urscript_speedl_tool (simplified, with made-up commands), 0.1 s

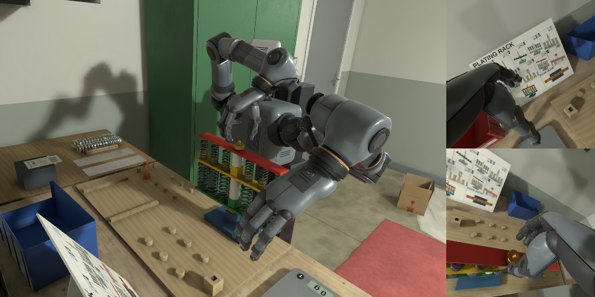R 62 269 766, 0 100 -1, -95 0 -30, 47, tips 17 15 124, 26 78 125, 6 78 125, -13 41 67. L 99 313 425, -16 97 21, 80 0 60, 96, tips 17 13 122, 29 -106 123, 6 -107 125, -18 -107 121. Camera 1486, 2 38 93, 100 -6 0

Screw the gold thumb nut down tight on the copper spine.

right: speedl(in_tool([0.002, 0.005, -0.014, 0.00, 0.00, 0.00]), a=5)
right: rq_move(132)
right: set_thumb([0.000, 0.000, 0.000])
right: set_index([0.000, 0.000, 0.000])
right: set_middle([0.000, 0.000, 0.000])
right: set_ring([0.000, 0.000, 0.000])
left: speedl(in_tool([0.000, 0.000, 0.000, 0.00, 0.00, 0.00]), a=5)
left: rq_move(0)
left: set_thumb([0.000, 0.000, 0.000])
left: set_index([0.000, 0.000, 0.000])
left: set_middle([0.000, 0.000, 0.000])
left: set_ring([0.000, 0.000, 0.000])
